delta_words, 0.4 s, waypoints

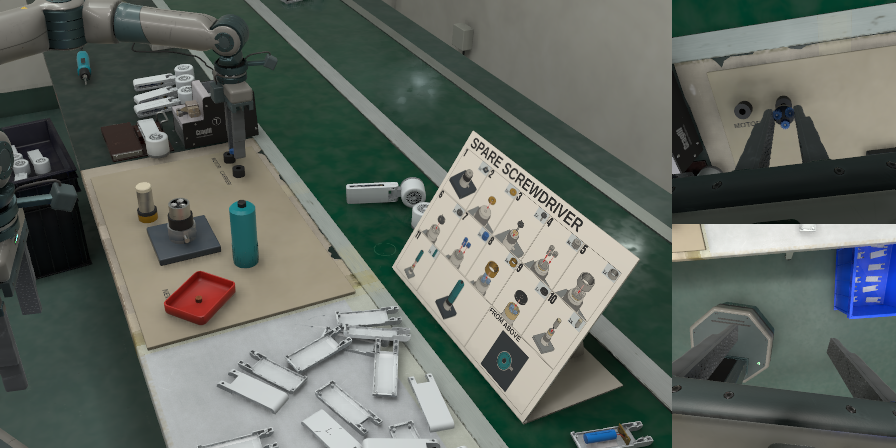R -386 660 715, 0 100 0, 19 0 -98, 128. L -215 821 1508, 0 100 0, 41 0 -91, 29. Base. Camera 897, 0 56 83, 100 0 0

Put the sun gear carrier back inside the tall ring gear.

L left 14 up 39 near 46 tipaway 0 close 4 B500500500
